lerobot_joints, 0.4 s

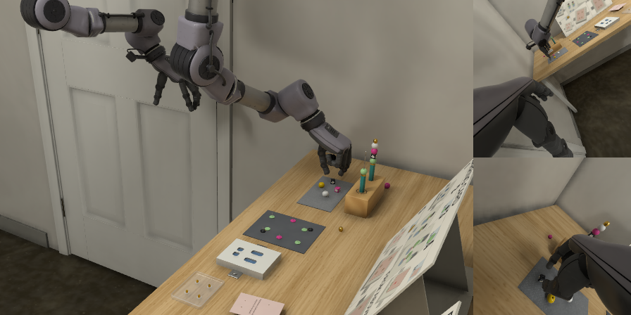R joints -12 -6 74 -49 -51 86, 344 -307 40, 0 0 -100, 50 -87 0, 10, tips 15 29 124, 22 64 126, 5 44 74, -11 40 66, -27 38 60. L joints -43 -6 126 31 -68 -73, 160 156 136, 0 0 -100, -50 86 0, 96, tips 15 12 123, 26 -105 124, 5 -106 125, -16 -106 122, -40 -102 103. Torso joints 687. Base. Camera -699 -1166 699, 58 70 -42, 77 -64 1
{"right_j1.pos": -12.2, "right_j2.pos": -5.6, "right_j3.pos": 74.3, "right_j4.pos": -49.1, "right_j5.pos": -51.2, "right_j6.pos": 86.1, "right_grip.pos": 11, "right_thumb_x.pos": 15.2, "right_thumb_y.pos": 28.6, "right_thumb_z.pos": 124.0, "right_index_x.pos": 22.0, "right_index_y.pos": 63.9, "right_index_z.pos": 125.8, "right_middle_x.pos": 5.0, "right_middle_y.pos": 43.6, "right_middle_z.pos": 74.4, "right_ring_x.pos": -11.3, "right_ring_y.pos": 39.8, "right_ring_z.pos": 66.2, "right_little_x.pos": -27.0, "right_little_y.pos": 37.6, "right_little_z.pos": 59.8, "left_j1.pos": -43.3, "left_j2.pos": -5.9, "left_j3.pos": 125.5, "left_j4.pos": 31.4, "left_j5.pos": -67.8, "left_j6.pos": -72.7, "left_grip.pos": 100, "left_thumb_x.pos": 15.0, "left_thumb_y.pos": 12.0, "left_thumb_z.pos": 123.1, "left_index_x.pos": 25.9, "left_index_y.pos": -105.4, "left_index_z.pos": 124.4, "left_middle_x.pos": 5.0, "left_middle_y.pos": -106.2, "left_middle_z.pos": 125.3, "left_ring_x.pos": -16.1, "left_ring_y.pos": -106.3, "left_ring_z.pos": 121.7, "left_little_x.pos": -39.7, "left_little_y.pos": -102.0, "left_little_z.pos": 103.2, "t1.pos": 686.6, "forward.pos": 0.0, "left.pos": 0.0, "turn_left.pos": 0.0}

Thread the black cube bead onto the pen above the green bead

{"right_j1.pos": -10.4, "right_j2.pos": -4.9, "right_j3.pos": 67.7, "right_j4.pos": -51.5, "right_j5.pos": -48.0, "right_j6.pos": 91.0, "right_grip.pos": 11, "right_thumb_x.pos": 14.4, "right_thumb_y.pos": 28.1, "right_thumb_z.pos": 124.8, "right_index_x.pos": 22.0, "right_index_y.pos": 63.7, "right_index_z.pos": 125.7, "right_middle_x.pos": 5.0, "right_middle_y.pos": 43.7, "right_middle_z.pos": 74.4, "right_ring_x.pos": -11.3, "right_ring_y.pos": 39.8, "right_ring_z.pos": 66.6, "right_little_x.pos": -27.0, "right_little_y.pos": 37.6, "right_little_z.pos": 60.1, "left_j1.pos": -43.3, "left_j2.pos": -5.9, "left_j3.pos": 125.5, "left_j4.pos": 31.4, "left_j5.pos": -67.8, "left_j6.pos": -72.7, "left_grip.pos": 100, "left_thumb_x.pos": 15.0, "left_thumb_y.pos": 11.9, "left_thumb_z.pos": 123.1, "left_index_x.pos": 25.9, "left_index_y.pos": -105.4, "left_index_z.pos": 124.4, "left_middle_x.pos": 5.0, "left_middle_y.pos": -106.2, "left_middle_z.pos": 125.3, "left_ring_x.pos": -16.1, "left_ring_y.pos": -106.3, "left_ring_z.pos": 121.7, "left_little_x.pos": -39.7, "left_little_y.pos": -102.0, "left_little_z.pos": 103.2, "t1.pos": 686.6, "forward.pos": 0.0, "left.pos": 0.1, "turn_left.pos": 0.0}
